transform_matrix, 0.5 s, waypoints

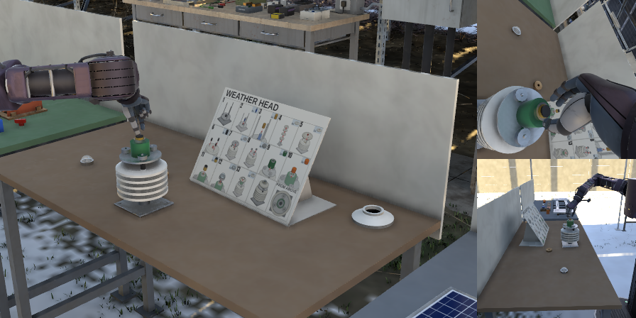R 456 -182 225, 17 -15 -97, 70 71 1, 30, tips 12 18 104, 20 61 106, 5 60 106, -8 34 55, -18 33 48. Base. Camera -552 -1551 791, 66 65 -36, 70 -71 -1
matrix: -0.688 0.704 0.173 0.456 0.688 0.710 -0.151 -0.182 -0.229 0.015 -0.973 0.225; gripper: 0.030; thumb: 0.012 0.018 0.104; index: 0.020 0.061 0.106; middle: 0.005 0.060 0.106; ring: -0.008 0.034 0.055; little: -0.018 0.033 0.048
base: 0.000 0.000 0.000

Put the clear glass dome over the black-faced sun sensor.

matrix: -0.691 0.704 0.164 0.460 0.690 0.710 -0.141 -0.156 -0.216 0.015 -0.976 0.227; gripper: 0.051; thumb: 0.012 0.007 0.104; index: 0.020 0.072 0.106; middle: 0.005 0.071 0.106; little: -0.017 0.033 0.049
